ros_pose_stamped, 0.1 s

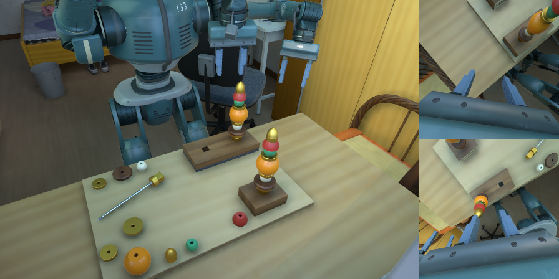R 338 105 1074, -6 2 -100, -32 -95 0, 46. L 306 357 968, 27 -33 -91, -77 -64 0, 60. Base. Camera 958 -255 1404, -71 34 -62, 44 90 0
right_pose: {position: {x: 0.3383, y: 0.1052, z: 1.0740}, orientation: {x: -0.986, y: 0.161, z: 0.030, w: 0.005}}
right_gripper: {position: 0.0459}
left_pose: {position: {x: 0.3055, y: 0.3574, z: 0.9684}, orientation: {x: 0.884, y: -0.414, z: 0.196, w: 0.092}}
left_gripper: {position: 0.0601}
base: {forward: 0.0000, left: 0.0000, turn_left: 0.000}

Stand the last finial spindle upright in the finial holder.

right_pose: {position: {x: 0.3479, y: 0.0498, z: 1.0693}, orientation: {x: -0.969, y: 0.237, z: 0.068, w: 0.018}}
right_gripper: {position: 0.0479}
left_pose: {position: {x: 0.3056, y: 0.3572, z: 0.9688}, orientation: {x: 0.884, y: -0.414, z: 0.196, w: 0.092}}
